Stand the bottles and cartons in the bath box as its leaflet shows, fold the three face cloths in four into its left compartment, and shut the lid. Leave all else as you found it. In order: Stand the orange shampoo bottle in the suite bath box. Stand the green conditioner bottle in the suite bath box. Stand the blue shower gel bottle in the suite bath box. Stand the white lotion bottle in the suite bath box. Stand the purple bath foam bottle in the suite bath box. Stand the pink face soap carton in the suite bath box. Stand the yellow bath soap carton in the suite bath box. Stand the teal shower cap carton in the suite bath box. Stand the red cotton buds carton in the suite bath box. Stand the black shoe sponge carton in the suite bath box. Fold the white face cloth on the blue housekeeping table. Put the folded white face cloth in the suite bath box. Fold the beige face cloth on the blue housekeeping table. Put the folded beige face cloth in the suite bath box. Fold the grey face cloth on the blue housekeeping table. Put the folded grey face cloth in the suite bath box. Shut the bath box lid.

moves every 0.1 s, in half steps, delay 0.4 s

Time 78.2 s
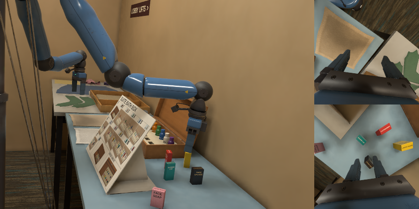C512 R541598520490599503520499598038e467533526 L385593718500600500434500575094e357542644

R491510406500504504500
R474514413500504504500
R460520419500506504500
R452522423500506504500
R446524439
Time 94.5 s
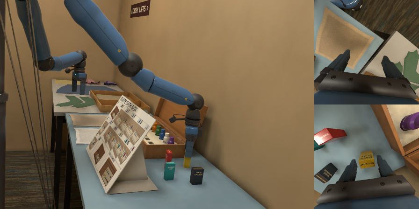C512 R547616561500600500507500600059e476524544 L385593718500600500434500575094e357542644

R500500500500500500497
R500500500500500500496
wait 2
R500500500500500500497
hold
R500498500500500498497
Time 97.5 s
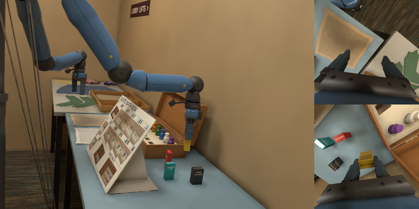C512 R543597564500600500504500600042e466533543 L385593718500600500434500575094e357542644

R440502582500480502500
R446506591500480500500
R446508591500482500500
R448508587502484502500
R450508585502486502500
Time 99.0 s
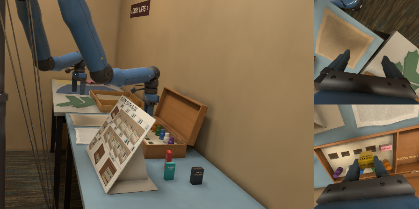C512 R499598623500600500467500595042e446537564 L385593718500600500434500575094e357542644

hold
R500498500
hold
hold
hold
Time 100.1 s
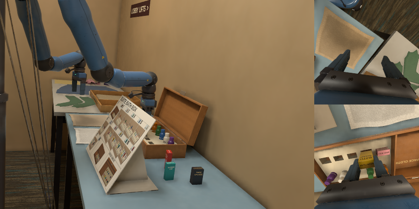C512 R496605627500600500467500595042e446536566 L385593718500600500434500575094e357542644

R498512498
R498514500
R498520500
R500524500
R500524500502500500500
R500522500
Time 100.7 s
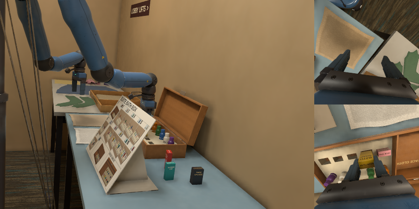C512 R496607627500600500467500595042e446536566 L385593718500600500434500575094e357542644

R500518500
R500512500
hold
hold
hold
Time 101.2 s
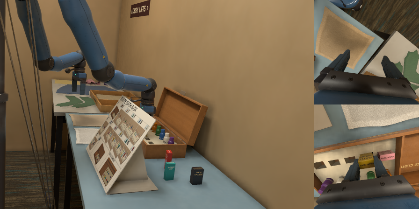C512 R496614627500600501467499595042e447535567 L385593718500600500434500575094e357542644

R500500500500500500509
hold
hold
hold
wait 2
R500494498
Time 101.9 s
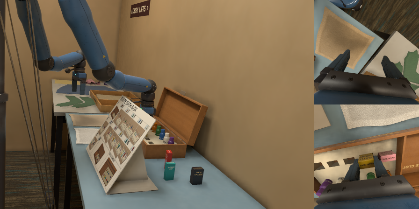C512 R496615627500600501467499595042e447535567 L385593718500600500434500575094e357542644

R498482498
R500468500
R500454500
R504448490
R513454474498498502500
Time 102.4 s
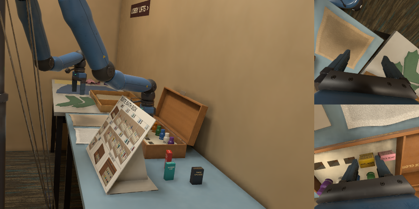C512 R496614627500600501467499595051e447535567 L385593718500600500434500575094e357542644

R525466455498498504497
R540478433498498506500
R548488417496496508500
R550492411496496508500
R550492411496498506497
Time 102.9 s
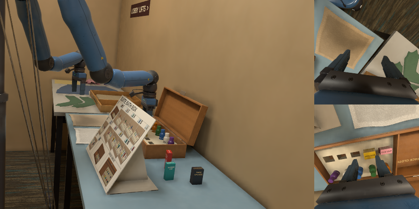C512 R498602623499600500467499594051e446537564 L385593718500600500434500575094e357542644

R550490411496498506500
R550490409496496508497
R549490407496496508500
R541494407494498508500
R531502405494498510500
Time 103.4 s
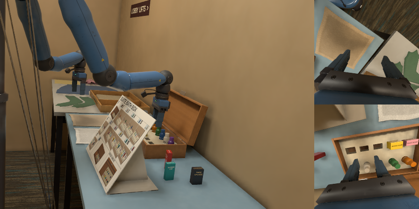C512 R512599600492600498464500593045e450538556 L385593718500600500434500575094e357542644

R521506405494498510500
R513506404494498510500
R509508404496498510500
R507508404496498512500
R507508404494498512497
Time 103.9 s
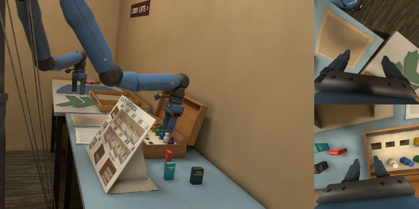C512 R523598574484598493461500592042e458537548 L385593718500600500434500575094e357542644

R509510404494496512496
R509512406494498510500
R508514412494498508500
R504522424496498506500
R502530440
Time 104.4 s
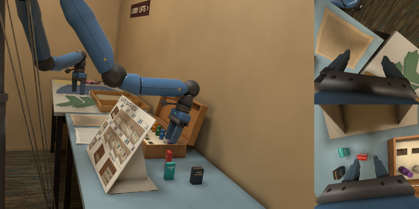C512 R525600547473596488459500591041e462536539 L385593718500600500434500575094e357542644

R499532456
R499526470498500500500
R500516482
R500506494500500500500
hold
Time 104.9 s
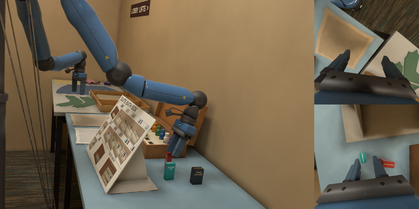C512 R526606527468594485458500591038e467533532 L385593718500600500434500575094e357542644

hold
hold
R500506500
R500514500
R498522502
R498526502
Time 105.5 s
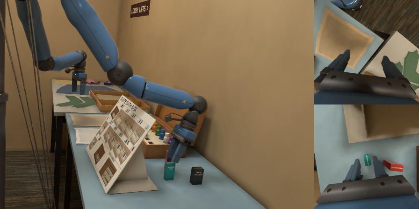C512 R526610523468593485458500591038e469532530 L385593718500600500434500575094e357542644

R498524500
R498516500
R498508500
hold
hold
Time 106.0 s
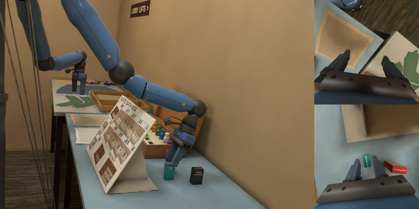C512 R526614524467593485458500591038e470531531 L385593718500600500434500575094e357542644

R500500500500500500497
R500500500500500500496
hold
hold
hold
R500498500500500500497
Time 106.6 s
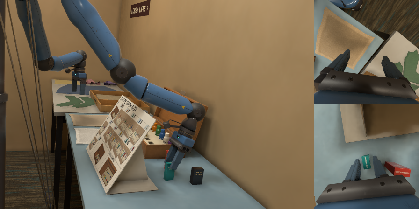C512 R526617524468593485458500591038e471530531 L385593718500600500434500575094e357542644

hold
R500500500500500500497
hold
R500500500500500500497
hold
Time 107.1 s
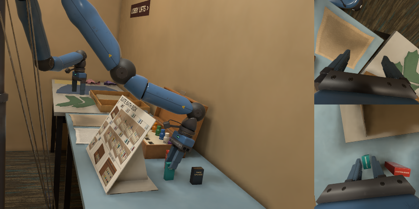C512 R526616524468593485458500591031e471530531 L385593718500600500434500575094e357542644

R500498500500500500497
hold
R498500500500500500497
hold
R500500500500500500497
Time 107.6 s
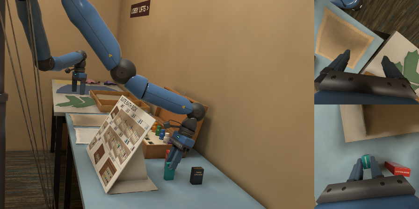C512 R526617524468593485458500591022e471530531 L385593718500600500434500575094e357542644

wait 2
R500500500500500500496
R500498500500500500509
R502488500
R504474500
R508458502500498500500
R512448508500492500500
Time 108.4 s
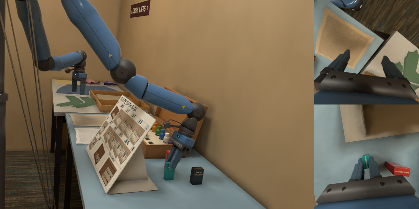C512 R526616524468593485458500591019e471530531 L385593718500600500434500575094e357542644

R524446519500484500500
R535448527500476502500
R541452533500472502500
R537458537500470500500
R525468543500468500500
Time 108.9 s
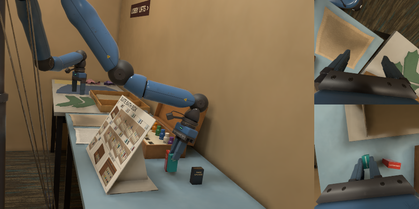C512 R528608525468594484456500590019e469532531 L385593718500600500434500575094e357542644

R513476548500466500500
R503482552500466500500
R499486554500468500500
R497490554500468500500
R497490554500468500500
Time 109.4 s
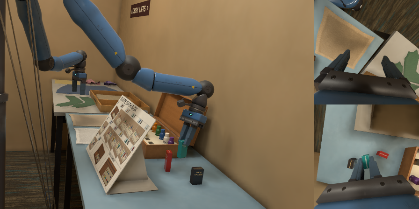C512 R537596534473593476433500575019e475527537 L385593718500600500434500575094e357542644

R490494556500468500500
R484496556500468500500
R474498555500468500500
R468500555502468500500
R467502555502468500500
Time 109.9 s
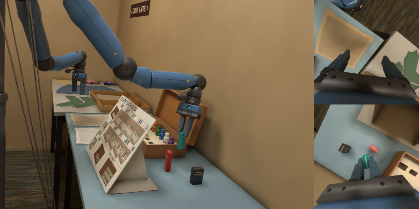C512 R537592551483593468412500547019e471528545 L385593718500600500434500575094e357542644

R466502557500468500500
R466502557500468500500
R466502557500468500500
R466504559500468500500
R466504559500468500500
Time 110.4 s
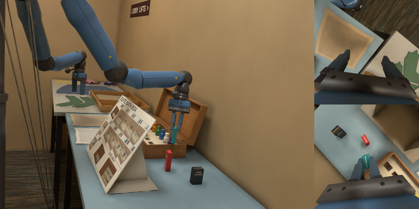C512 R529592567494593465402500517019e462533551 L385593718500600500434500575094e357542644

R464504559500470500500
R464504559500472502500
R462506563502480502500
R458510567502486500500
R456512569500490500500
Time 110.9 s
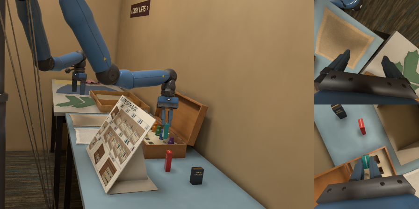C512 R521593581504593464401500489019e453537556 L385593718500600500434500575094e357542644

R454514569500492500500
R458516565500494500500
R463520555502494500500
R475528539502496500500
R485534522
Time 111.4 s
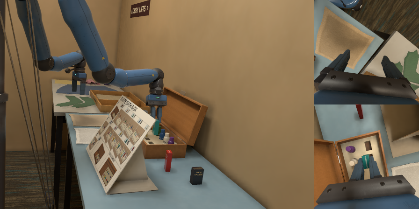C512 R510595599510593465404500471019e448537562 L385593718500600500434500575094e357542644

R494530510
R500522504
R500510502
R500502500
hold
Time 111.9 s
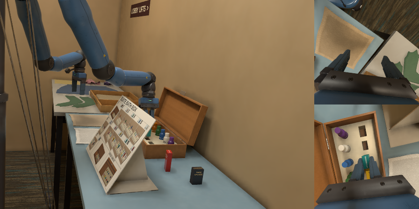C512 R501603613512593466406500467019e446534570 L385593718500600500434500575094e357542644

hold
R500502498
R500506498
R500512500500498500500
R500516500
R500518500
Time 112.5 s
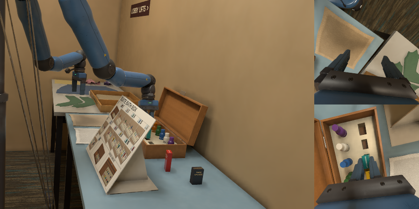C512 R501605613512593466406500467019e447533571 L385593718500600500434500575094e357542644

R500522500
R500522500
R500522500
R500518500
R500512500
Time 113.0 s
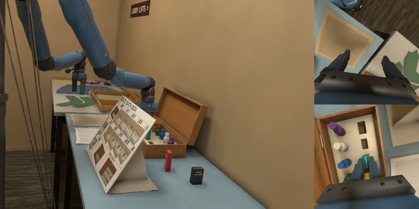C512 R501608613512593466406500466019e448533571 L385593718500600500434500575094e357542644

R500504500
hold
hold
R500500500500500500515
hold
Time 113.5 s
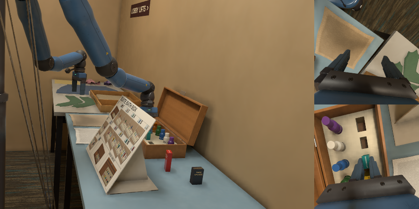C512 R501614613512593466406500466019e449531573 L385593718500600500434500575094e357542644

hold
hold
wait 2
R500492498
R500482500
R498468500
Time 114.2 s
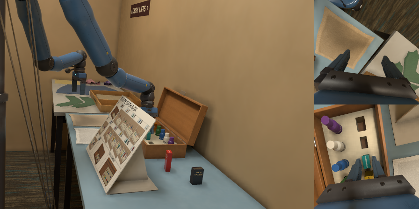C512 R501615613512593466406500466034e449531573 L385593718500600500434500575094e357542644

R498452498
R502448492500504500503
R506456486502510500500
R513470476502518500505
R519480464504526500500
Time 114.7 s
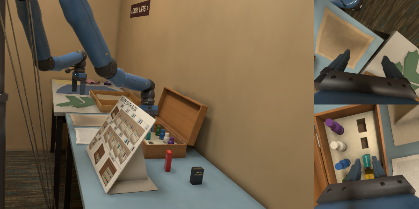C512 R501610613512593467406500466034e448532572 L385593718500600500434500575094e357542644

R523488459506530500500
R523492457506532500500
R523492457504534500504
R523492457504534498500
R523494457506532498500
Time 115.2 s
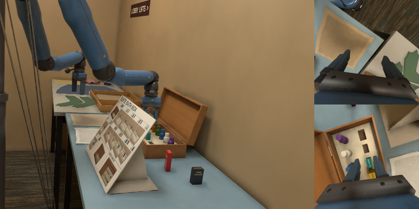C512 R503600609509594467403501476039e448535567 L385593718500600500434500575094e357542644

R523494459506532500500
R523492459506532500505
R525492457506534498500
R523494457506534500500
R523492459506532500500
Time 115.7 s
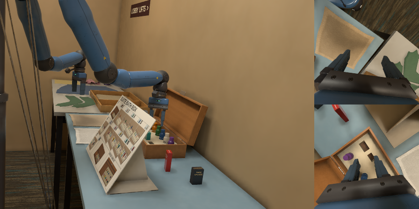C512 R511598596499596472401502511043e451536560 L385593718500600500434500575094e357542644

R523492459504532500503
R519496459502532500500
R515498458500532500500
R511502456498532502500
R509504456498532502500
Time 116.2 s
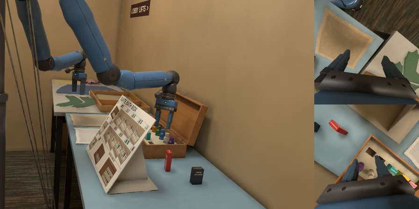C512 R516596585491597479408500539048e455537554 L385593718500600500434500575094e357542644

R509504456498532502500
R507504456498534504500
R509502456498534504500
R509504456498534502500
R509504458498532502500
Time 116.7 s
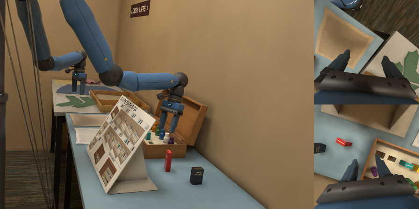C512 R521596574485597483424500565051e458537549 L385593718500600500434500575094e357542644

R509504458498532502503
R509502456498534502500
R509504458498532504500
R509506460498530504500
R505516462498524502500
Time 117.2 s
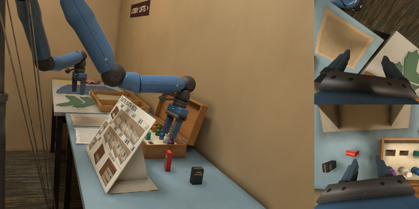C512 R524597560477597488452499588051e461536543 L385593718500600500434500575094e357542644

R499530466500518500500
R495534474500510500500
R494530482
R496520492
hold
